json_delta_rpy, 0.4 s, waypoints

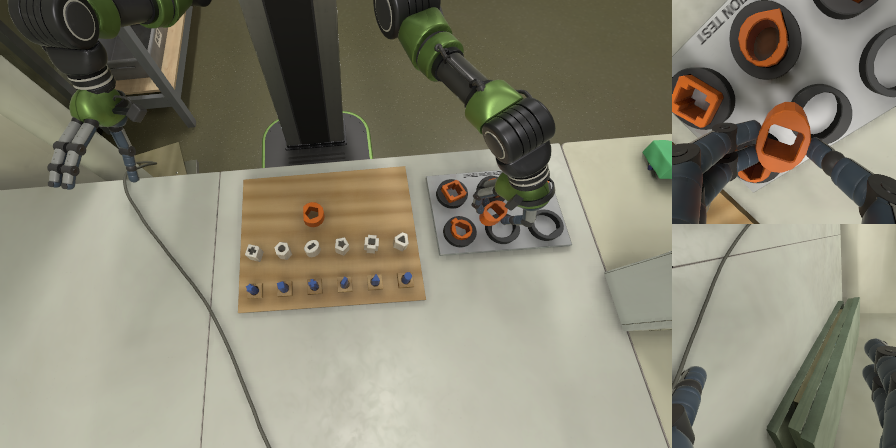R 460 -316 255, 82 -21 -53, 51 -13 85, 126, tips 0 -75 146, 12 74 147, -12 74 147. L 523 413 83, -3 -3 -100, 68 73 -4, 35, tips 0 25 145, 12 -27 146, -12 -26 146. Base. Camera 771 99 742, -36 -3 -93, 7 100 -6

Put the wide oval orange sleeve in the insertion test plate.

{"right": {"position": {"x": -0.1, "y": 0.2, "z": 0.1}, "rotation": {"roll": -0.1, "pitch": 0.6, "yaw": -0.2}, "index": {"index_x": 0.0, "index_y": -0.1, "index_z": 0.0}, "middle": {"middle_x": 0.0, "middle_y": -0.1, "middle_z": 0.0}}, "left": {"position": {"x": 20.0, "y": 33.7, "z": -17.1}, "rotation": {"roll": 0.2, "pitch": -0.6, "yaw": -2.5}, "grip": 0.17, "thumb": {"thumb_x": 0.0, "thumb_y": -15.5, "thumb_z": -4.6}, "index": {"index_x": 0.0, "index_y": 13.8, "index_z": -3.8}, "middle": {"middle_x": 0.0, "middle_y": 12.7, "middle_z": -3.8}}}
